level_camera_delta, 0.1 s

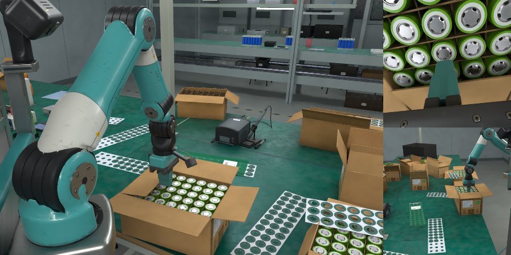R -81 523 862, 1 100 0, -41 0 -91, 0. Camera 692, 0 37 93, 100 0 0

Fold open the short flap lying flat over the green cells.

R487474506501499501501
